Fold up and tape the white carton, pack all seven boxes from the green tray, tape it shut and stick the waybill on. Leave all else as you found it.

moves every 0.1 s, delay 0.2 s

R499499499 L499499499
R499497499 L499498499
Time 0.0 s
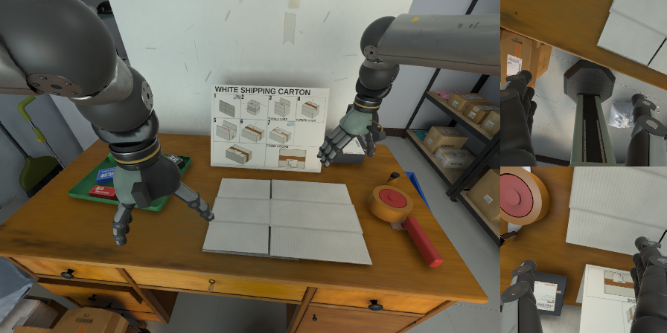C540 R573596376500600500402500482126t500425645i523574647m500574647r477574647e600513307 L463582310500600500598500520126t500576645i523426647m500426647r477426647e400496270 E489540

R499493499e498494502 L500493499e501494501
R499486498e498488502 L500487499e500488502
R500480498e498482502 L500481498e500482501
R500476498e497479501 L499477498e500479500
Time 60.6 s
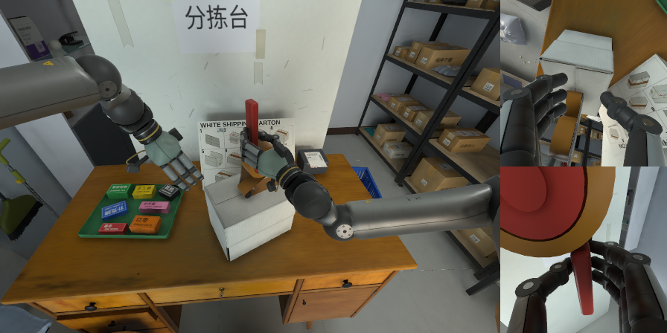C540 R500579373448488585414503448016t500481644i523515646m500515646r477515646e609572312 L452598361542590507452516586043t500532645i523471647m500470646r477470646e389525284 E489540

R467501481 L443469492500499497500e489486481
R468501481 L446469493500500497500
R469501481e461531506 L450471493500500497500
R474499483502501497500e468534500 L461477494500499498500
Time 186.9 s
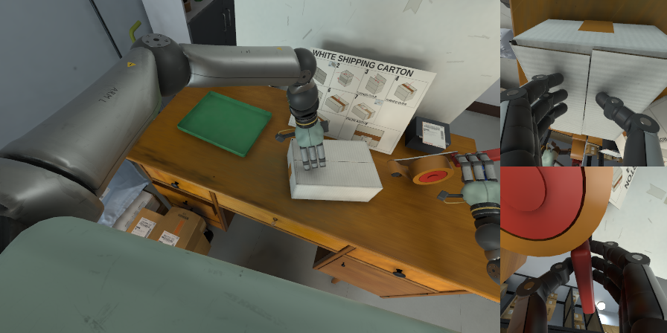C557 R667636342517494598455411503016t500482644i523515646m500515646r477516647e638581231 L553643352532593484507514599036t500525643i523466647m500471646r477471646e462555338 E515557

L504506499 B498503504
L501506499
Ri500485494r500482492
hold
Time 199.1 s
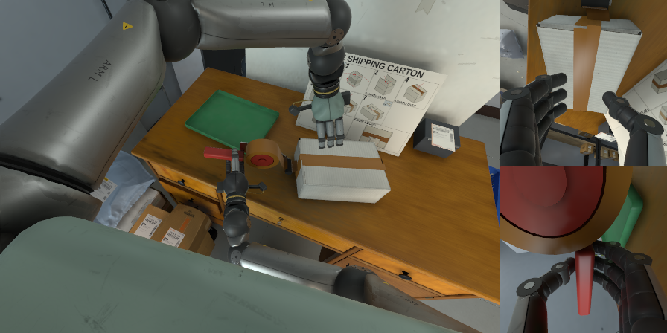C557 R489648355494501600496600499016t500483644i523518647m500516647r477515646e557628255 L552616358530595487507512599046t500534645i523470647m500470647r477470646e460534337 E515557

R501492498500500500500 L446473520498499497500
R502481498500500503500 L444476522498499496500
R503465499501500506500 L443480523497499495500
R503449499501500509500e512496510 L443483524497499495500
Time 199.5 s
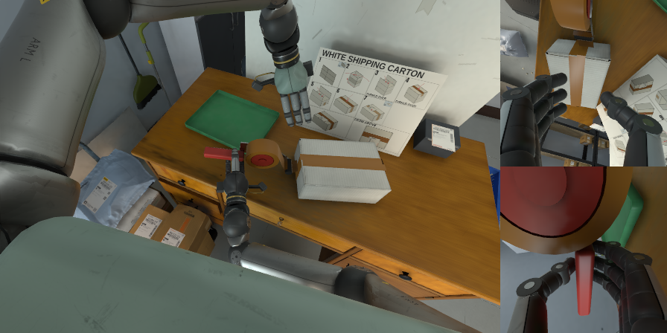C557 R489648355494501600495600499016t500483644i523518647m500516647r477515646e558628255 L531605366534593485507514599044t500532645i523470647m500470647r477470646e443529337 E515557

R508439498501500512500e514495512 L444484524498499495500
R515437497501500513500e517494511 L446484523498499495500
R532449496501500511500e530494505 L455486519498500496500e484491493
R556467496502500508500e552492498 L467489513498500497500e493489495
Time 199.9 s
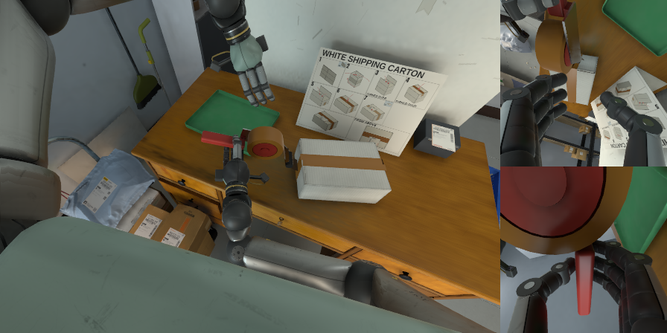C557 R491628355494499600480598499016t500483644i523518647m500516647r477515646e563627258 L507597377542589482506517598044t500532645i523470647m500470647r477470646e425527334 E515557

R574482495502500506500e570488490 L481493507e498491497
R580487494502500505500e575481485 L494497502500499500500
R579488493501500505500t500526488i500478490m500481491e574474480 L500499499
R577488494501500505500e571467476 L500500498500500500500
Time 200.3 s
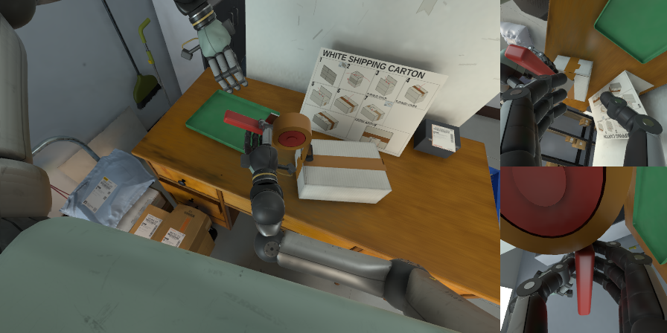C557 R516611353494497600465594501016t500483644i523518647m500516647r477515646e592621255 L491592384547586480507519598044t500532645i523470647m500470647r477470646e419523331 E515557

R576488493500500504500e570458472
R575491490499498502500e568448466
R570497485496495498500e565438459 L500499498
R559507479493490492500e556431453
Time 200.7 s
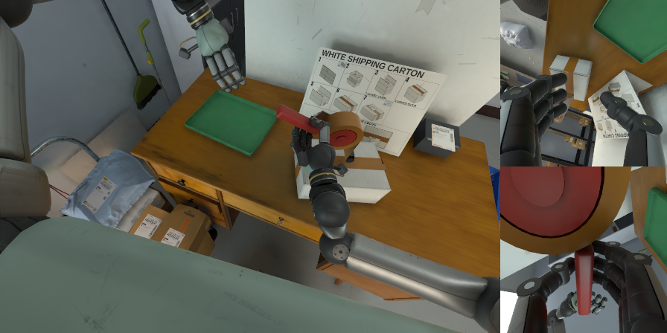C557 R545608351494497600458591501016t500483644i523518647m500516646r477515646e615610246 L491592384547586480506519598044t500532645i523470647m500470647r477470646e418523331 E515557

R551513474490487487500e544428449
R553519470488484484500e532425447
R558524468487481483500
R561533468487479483500
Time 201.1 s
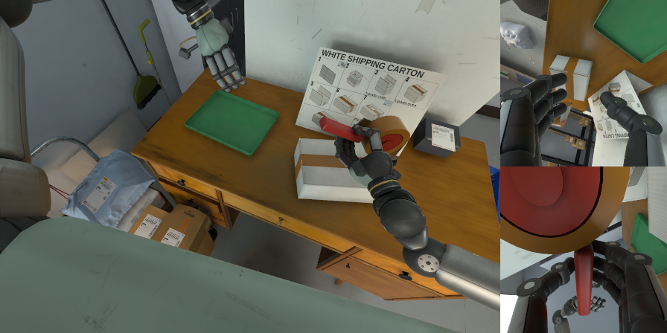C557 R571610343482508598467593487016t500483644i523517647m500516646r477514646e639581226 L490592384547586480506519598044t500532645i523470647m500470647r477470646e418523331 E515557

R557540470487477483500
R553546472488476483500
R551549475490476484500
R547550477491476486500
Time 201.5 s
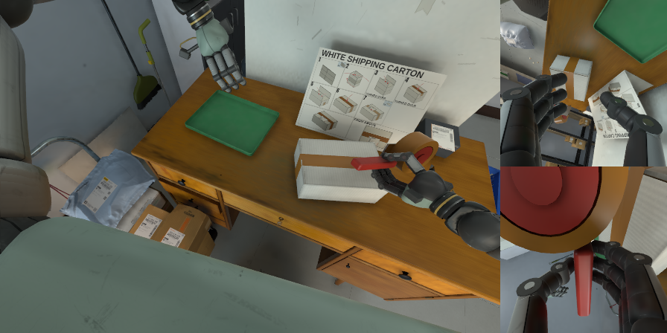C557 R595625329458533585496593462016t500482645i523517646m500516646r477514646e644558208 L491592384547586480506519598044t500532645i523470647m500470647r477470646e418523332 E515557

R542546479493477488500m500482492r500485494
R533536484495481490500
R522524489497487493500
R511512495499492495500
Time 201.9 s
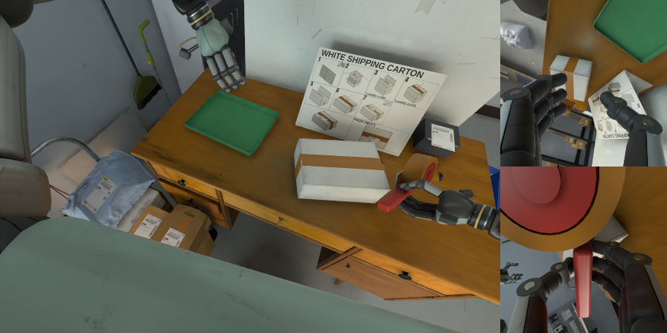C557 R618648316439554558530583453016t500482645i523517646m500515646r477514645e644562214 L490592384547586480506519598044t500532645i523470647m500470647r477470646e418523331 E515557

R502504498
hold
hold
hold
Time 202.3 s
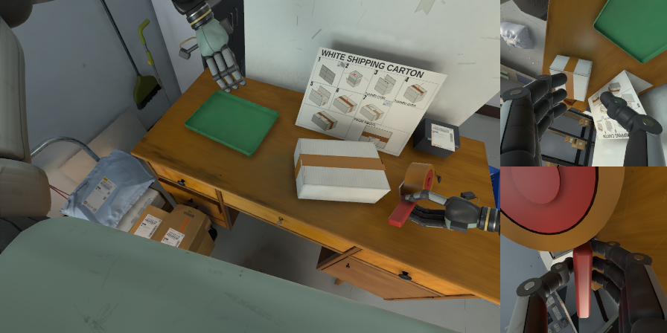C557 R622654314436558550538581454016t500482645i523517646m500515646r477514645e644563218 L490592384547586480506519598044t500532645i523470647m500470647r477470646e418523331 E515557

Rr500486495
hold
R498497500502500500500 L497500499
hold
hold
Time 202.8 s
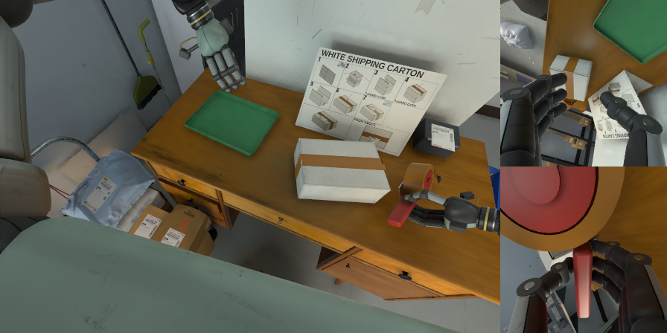C557 R622654314436558550538581454016t500482645i523517646m500515646r477514645e644563218 L490592384547586480506519598044t500532645i523470647m500470647r477470646e418523331 E515557

hold
B501497497
B505487487
B511473473
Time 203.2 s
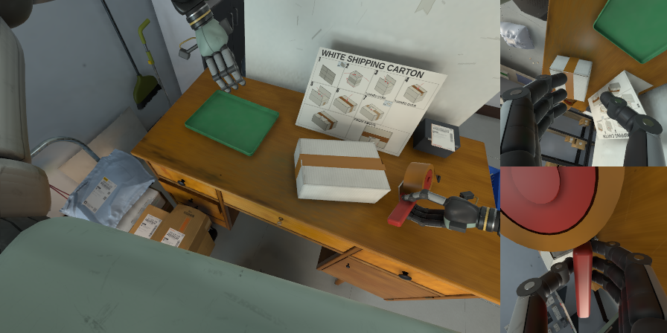C557 R622653314436558551537581455016t500482645i523517646m500515646r477514646e644564218 L490593384547586480506519598044t500532645i523470647m500470647r477470646e418523331 E515557

B516462462
B517458459
B516462463
B510476476
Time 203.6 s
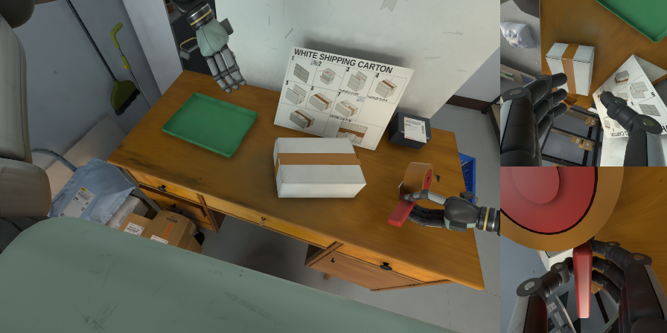C557 R623654314436558551537581455016t500482645i523517646m500515646r477514646e644564218 L491593384547586480507519598044t500532645i523470647m500470647r477470646e419523331 E515557

hold
hold
L489499498
hold
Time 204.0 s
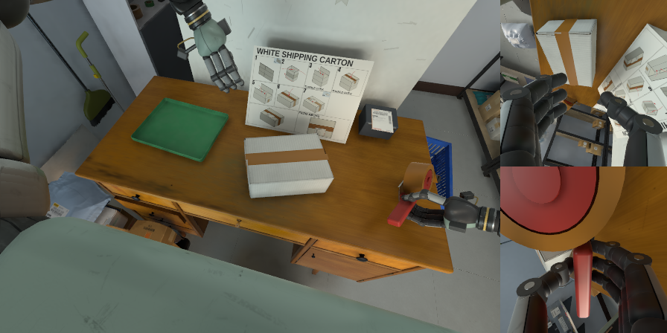C557 R620653314436558551537581455016t500482645i523517646m500515646r477514646e642563217 L488592384547586480506519598044t500532645i523470647m500470647r477470646e415523331 E515557

hold
hold
Rt500528486r500487495
hold
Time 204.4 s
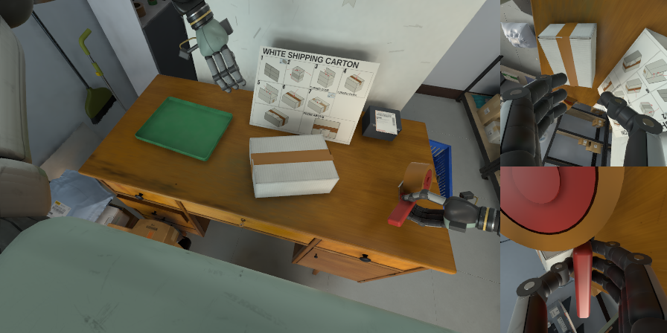C557 R622654314436558551537581455016t500482645i523517646m500515646r477514646e644564218 L490593384547586480507519598044t500532645i523470647m500470647r477470646e418523331 E515557

hold
hold
R503501500502498494500 L503505492504506499500t500498500i500503500m500504499r500502500
R506506500502495489500 L507510484509513498500t500494500i500506500m500507499r500506500
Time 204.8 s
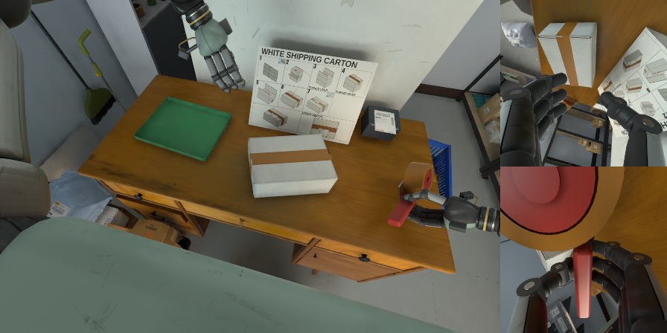C557 R622653314436558551538581455016t500482645i523517646m500515646r477514646e644563218 L490592384547586480506519598044t500532645i523470647m500470647r477470646e418523331 E515557

R505513500500494488500 L508516476515519497500t500491500i500510500m500510499r500509500
R502519500498494489500 L509520471518524497500t500489500i500510500m500505500r500510500
R501514501493491487500 L510524467520527497500t500495500i500505500m500504500r500504500
R502503503489487484500 L511524468520528497500t500495500i500504500m500504500r500504500
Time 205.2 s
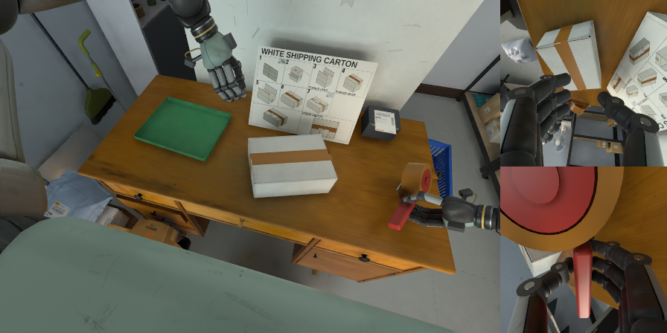C557 R624658315441566546551575458016t500482645i523517646m500515646r477514646e644564220 L493598376545588484528503596031t500526645i523476647m500477646r477476646e412525330 E515557

R504498503487485482500 L511524467519529498500t500498500i500501500m500501500r500501500
R504498502487486481500 L510523468518528499500t500493498i500504499m500503499r500503499
R505499501488486480500 L511524467519528500500t500499500i500501500m500501500r500501500e502501501
R506499500489485480500 L511523467519529500500t500496499i500502499m500502500r500501500e504499502
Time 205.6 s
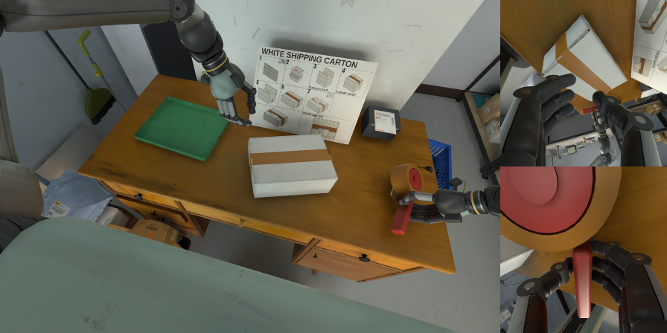C557 R626662315451584523573554458016t500482645i523517646m500515646r477514646e643564232 L499609363542590491565477573023t500521645i523481647m500480646r477480646e406528328 E515557

R508500500490485480500 L511523467518529501500t500492497i500504498m500504499r500504499
R508502501492486479500 L510522468517528501500t500501501i500499501m500501501r500501501
R510503501493486478500e489490534 L509518474514523501500i500499501
R511503500494486478500e488484534 L506513481510516501500m500499501
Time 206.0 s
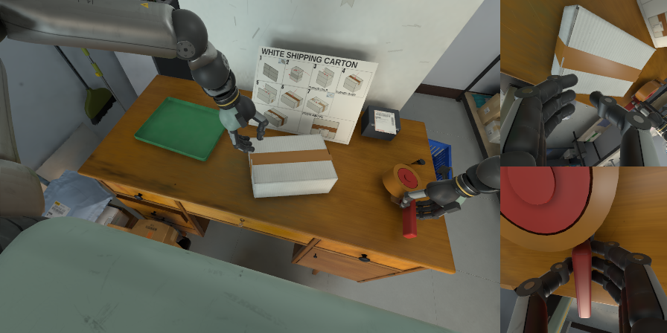C557 R630663315474597500592524470016t500482645i523516646m500515646r477514646e640561248 L504620349539592499588463530015t500515643i523484645m500483646r477483646e407528328 E515557

R510502501496488482500e489486528 L503507489505508501500i500499500
R507502500498492487500
R504500499499496492500
hold
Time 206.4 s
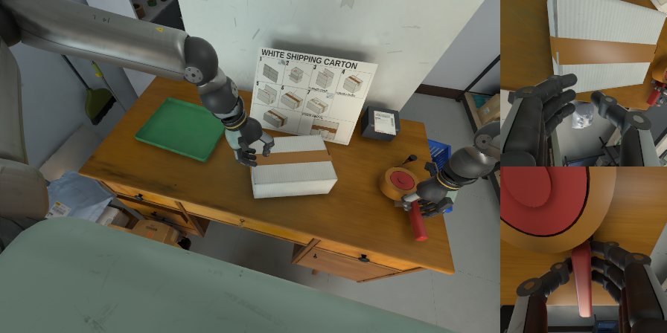C557 R635666315503599489599495487016t500481645i523515646m500515646r477514646e635557260 L507626343537593503593463507019t500519645i523482647m500482647r477482647e411529330 E515557

hold
hold
hold
hold
hold
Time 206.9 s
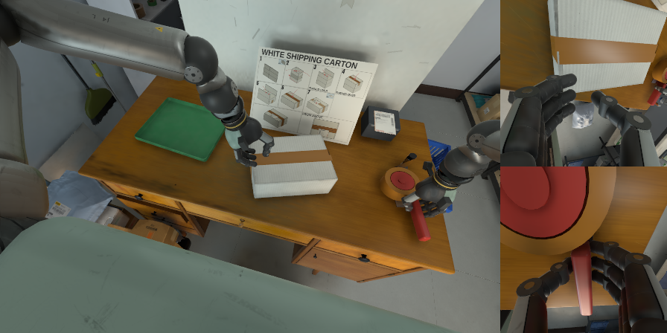C557 R636666315508599488599491489016t500481645i523515646m500515646r477515646e635556262 L507626343537593503593463507019t500519645i523482646m500482647r477482647e411529330 E515557

L500499499
hold
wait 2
R499500499499500500500t500515494i500490496m500491497r500493498
Rt500499500i500499500m500499500r500499500
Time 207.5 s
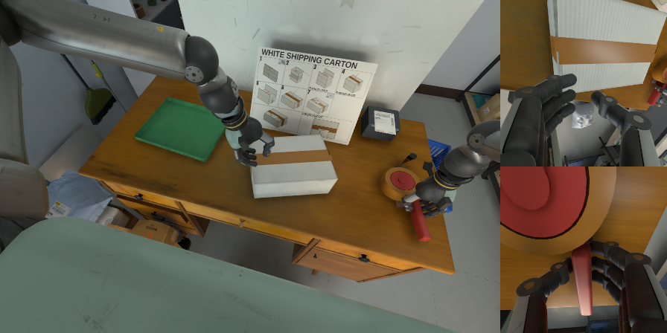C557 R636666315508599488599491489016t500482645i523515646m500515646r477515646e635556261 L507626343537593503593463507019t500519645i523482646m500482647r477482647e412529330 E515557

Ri500501500m500501500r500501500
hold
R499498499t500500499i500501500m500501500r500501500
Rt500500499
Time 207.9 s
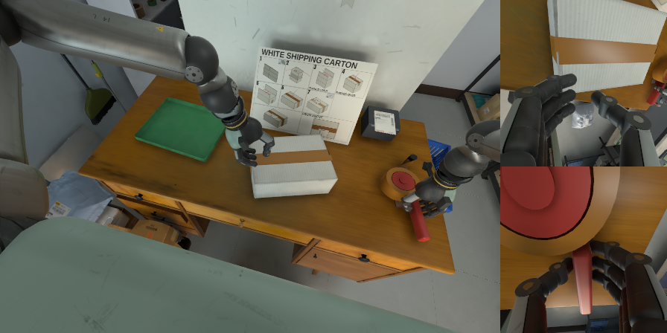C557 R636666315508599487599491489020t500479645i523517646m500516646r477516647e634557262 L507626343537593503593463507019t500519645i523482646m500482647r477482647e412529330 E515557

Rt500496500i500505500m500505500r500505500
Rt500492500i500508500m500508500r500509500
Rt500492500m500508500
Rt500495500
Rt500499500
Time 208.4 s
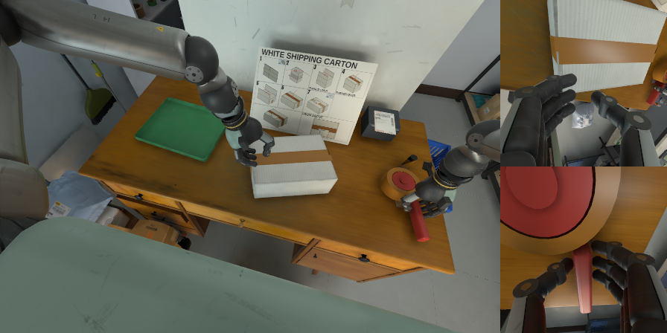C557 R636666315508599487599491489026t500476645i523521646m500520646r477520647e634556262 L507626343537593503593463507019t500519645i523482646m500482647r477482647e412529330 E515557

Ri500501500
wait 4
R500500498
hold
hold
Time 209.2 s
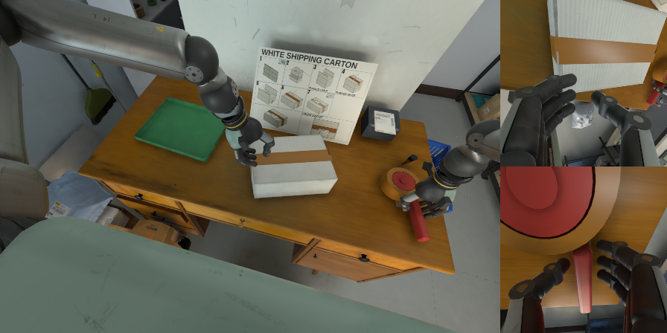C557 R636666315508599487599491489036t500472645i523526646m500526646r477526647e634557262 L507626343537593503593463507019t500519645i523482646m500482647r477482647e412529330 E515557

hold
R499489498
R499479499e501485498
R500467499e502477497
R500461499e502474498
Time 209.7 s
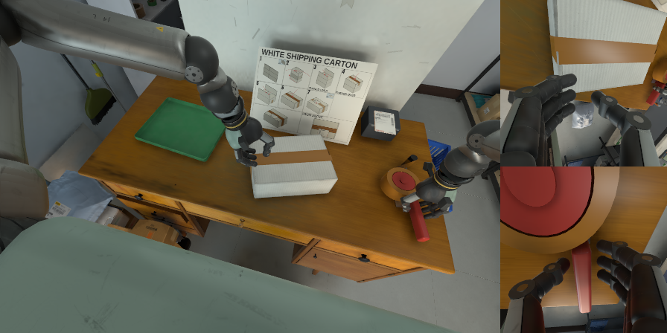C557 R636665315508599487599491489036t500472645i523526646m500526646r477526647e635556261 L507626343537593503593463507019t500519645i523482646m500482647r477482647e412529330 E515557

R499465499e502477497
R499474500501500500500t500502500i500499500m500499500r500498500e499483500
R498486505504504499500t500501500i500501500m500500501r500499500
R497495512508510498500t500509497i500496499m500496499r500496499
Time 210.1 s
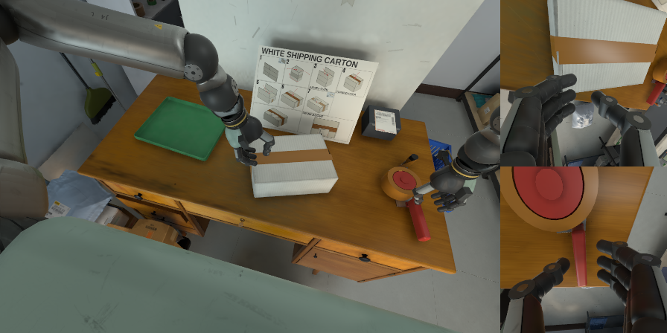C557 R636650315508599488599491489036t500472645i523526646m500526646r477526647e636545259 L507625343537593503593463507019t500519645i523482646m500482647r477482647e412529330 E515557

R495499518513516497500t500502500i500499500m500499500r500499500
R494498524517520497500t500502500m500498500
R494497526519521498500t500510497i500495499m500494499r500494499
R493497527520522499500t500500501i500500501m500499500r500499500
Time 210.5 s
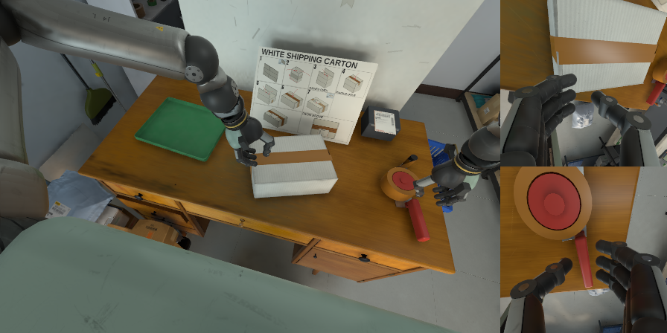C557 R635647320510600498596490475029t500477644i523524646m500524646r477523646e638544256 L507626343537593503593463507019t500519645i523482646m500482647r477482647e412529330 E515557

R493498527521522500500t500502500i500499500m500498500r500499500
R493498527521521501500t500496502i500500501m500501501
R494498527522520504500
R493499527522520505500
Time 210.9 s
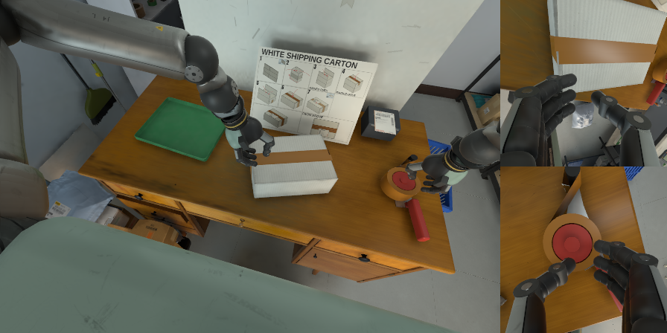C557 R633647333515596523583500444024t500479644i523523646m500521646r477521646e640547252 L507625343537593503592463507019t500519645i523482646m500482647r477482647e412529331 E515557

R493499527522520506500t500498500
R494498527522519508500
R494498527523517509500
R493499527523516510500
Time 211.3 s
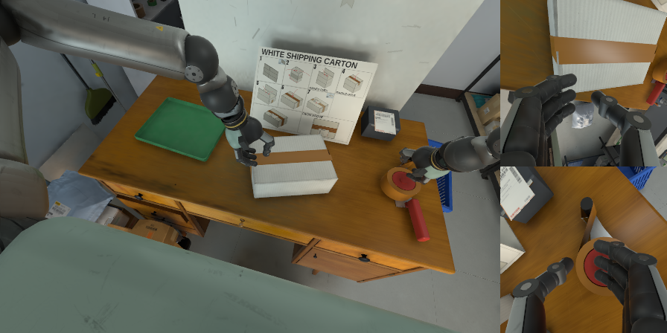C557 R631646346520586547561526425027t500477645i523522647m500522647r477522646e641552248 L507625343537593503593463507019t500519645i523482646m500482647r477482647e412529331 E515557

R493499527523516512500e498514503
R493499528523515513500
R493499528523513513500
R494500527524512514500
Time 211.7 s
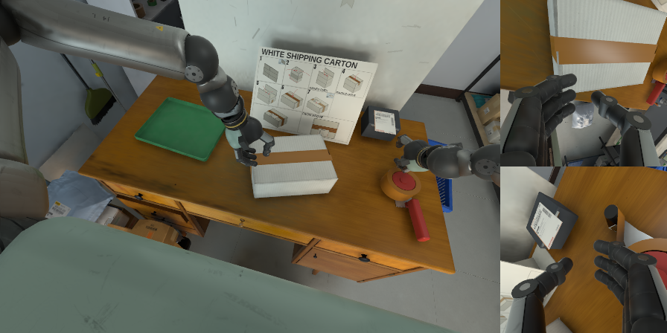C557 R629646358523570567535559427028t500476645i523522647m500522647r477522646e640558248 L507625343537593503593463507019t500519645i523482646m500482647r477482647e412529331 E515557

R494500527524510515500
R494500526523509515500
R494499522519506513500
R495499516514504509500
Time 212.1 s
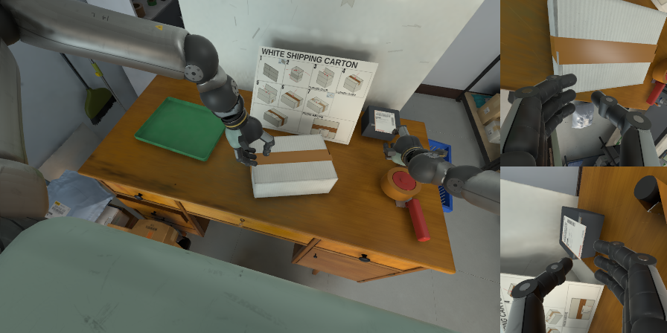C557 R626645373525546585504587451028t500476645i523522647m500522647r477522646e636570253 L507625343537593503593463507019t500519645i523482646m500482647r477482647e412529330 E515557

R497499508508502505500
hold
hold
hold
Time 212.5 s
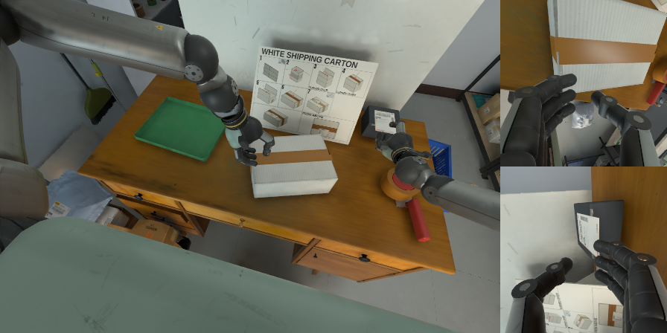C557 R625645378525535590490594467028t500476645i523522647m500522647r477522646e633575255 L507625343537593503592463507019t500519645i523482646m500482647r477482647e412529330 E515557

R502508501
R504516504t500502500i500498500m500497500r500499501
R505521506i500499500m500499500
R505520507t500505499i500497499m500497499r500498500
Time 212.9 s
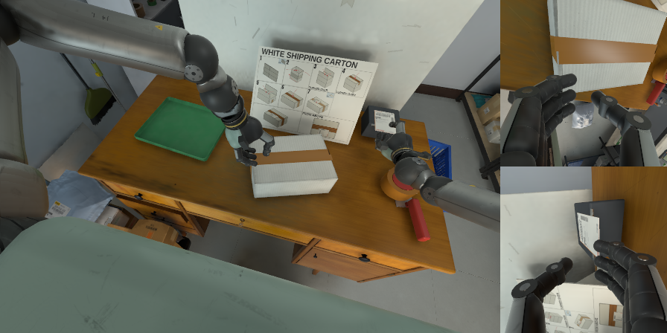C557 R626647379525534590491594467028t500476645i523522647m500522647r477522646e632577257 L507625343537593503592463507019t500519645i523482646m500482647r477482647e412529330 E515557

R504514509500501500500t500501500i500498500m500498500
R504507511t500501500i500499500r500498500
R503501513t500506498i500497499m500496499r500495499
R503499513t500501500i500499500m500499500r500499500
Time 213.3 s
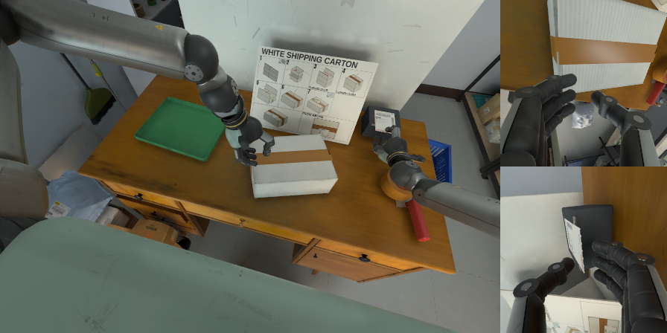C557 R628655383525534590490594467022t500479645i523519646m500519647r477520647e628582261 L507625343537593503593463507019t500519645i523482646m500482647r477482647e412529330 E515557

R503498513t500503499i500498499m500498499r500498499
R503498511t500507498i500496499m500496499r500496499
R501498506t500499501i500500501m500501500r500500501
R500499501r500501501
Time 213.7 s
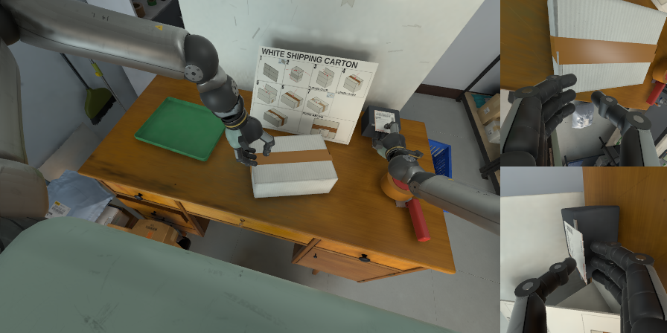C557 R630655389526534590490594467018t500481644i523518646m500517646r477518646e625583265 L507625343537593503593463507019t500519645i523482646m500482647r477482647e412529330 E515557

Ri500502501
Rt500500501i500499500m500499501r500498500
Rt500504501i500495500m500496501r500494500
Rt500505500
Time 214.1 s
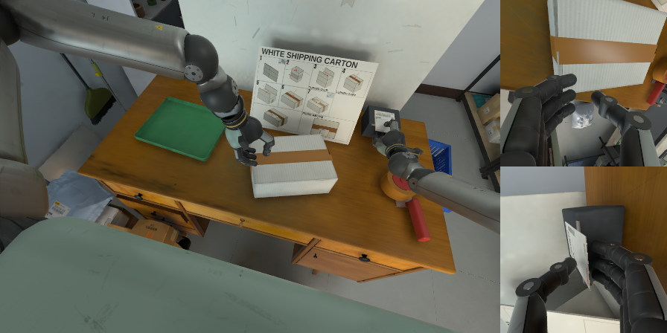C557 R631655390526534590490594467019t500481645i523518647m500518646r477517647e624583265 L507625343537593503592463507019t500519645i523482646m500482647r477482647e412529330 E515557

Rt500505500i500495500m500494500r500494500
Rt500506500i500494500m500494500r500494500
Rt500505500i500494500m500494500r500494500
Rt500505500i500495500m500494500r500494500
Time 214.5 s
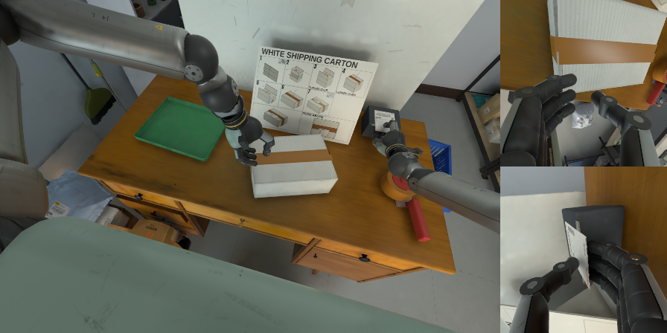C557 R631655390526535590490594467008t500486645i523512647m500512647r477511647e624583265 L507625343537593503592463507019t500519645i523482646m500482647r477482647e412529330 E515557

Rt500505500i500494500m500494500
Ri500498500m500498500r500499500
Rt500506497i500497498m500497498r500497498
Rt500511494i500495497m500494496r500494497
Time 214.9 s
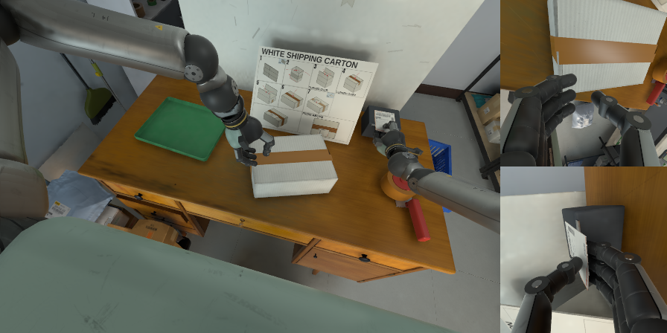C557 R631655390526534590490594467000t500490645i523507647m500507648r477506647e624583265 L507625343537593503592463507019t500519645i523482646m500482647r477482647e412529330 E515557

Rt500515492i500493497m500491496r500492496
Rm500491496
R499498499m500491496
R499491498498500500500m500490496r500495499
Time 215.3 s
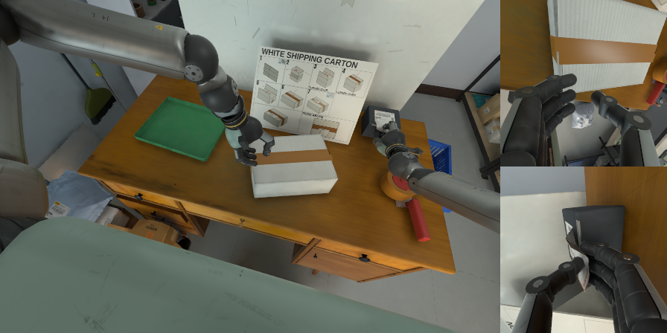C557 R631655390526534590490594467000t500493644i523504645m500506647r477503645e624583265 L507625343537593503592463507019t500519645i523482646m500482647r477482647e412529330 E515557

R499481498495500501500e510481499
R500470501494500502500i500494497m500489495r500493497
R500460504494500502500t500510495i500489494m500487494r500487494
R500453502495500502500t500511495i500495498m500488495
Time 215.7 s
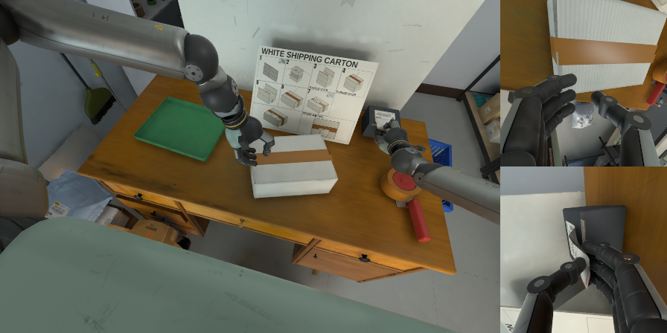C558 R630650390525541588489591460000t500496643i523505646m500509648r477511650e627576264 L507625342537593503593463508019t500519645i523482646m500482647r477482647e411529329 E515557

R499457499494499501500t500511494i500499500m500487494r500495498
R500452499494495500500
R499448497494490499500m500485494 L500500501500501500500
R491451491492482499500
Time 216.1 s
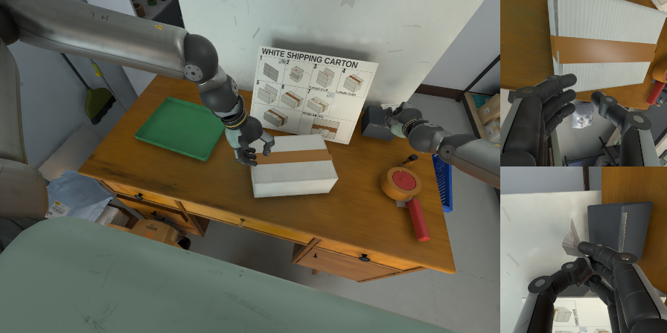C557 R631633391523547585488588454000t500497642i523502645m500509648r477495643e632568263 L507625343537593503592463507019t500519645i523482646m500482647r477482647e412529331 E515557

R480458486489476498500
R468473480489472498500
R457490475490471499500e503482496
R452499473492470500500
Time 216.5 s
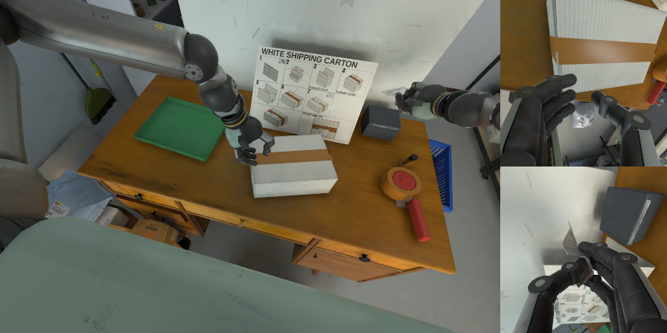C557 R622613386497559581508581441000t500497642i523503645m500509648r477496643e638553255 L507625343537593503593463507019t500519645i523482646m500482647r477482647e411529330 E515557

R452499474494470500500
R453500474495470500500
R452500474496470501500
R451500473497469503500
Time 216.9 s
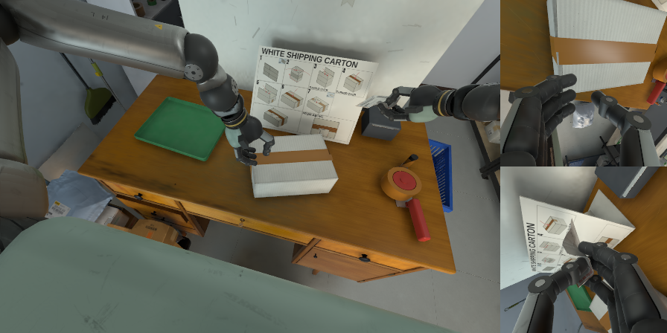C557 R604613376468566568531575442000t500497642i523503645m500509648r477496643e639549253 L507625343537593503593463507019t500519645i523482646m500482647r477482647e411529330 E515557

R451501474498469504500i500499500m500484493
R451501474500469505500
R451500475501470506500
R451501474502470507500
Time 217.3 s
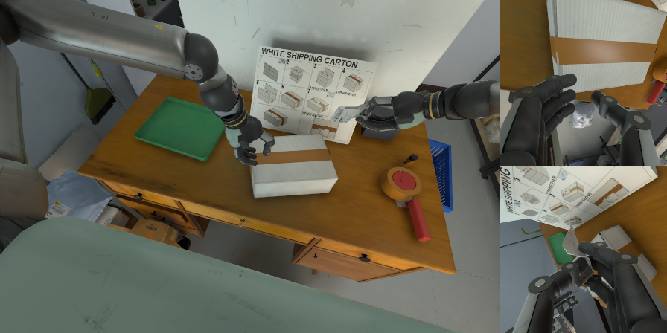C557 R583613365440566545551575458000t500497642i523503646m500509648r477496643e637547257 L507625343537593503593463507019t500519645i523482646m500482647r477482647e412529330 E515557

R451501474503471509500
R451501474504472510500
R454501475504474510500
R462500480503478509500
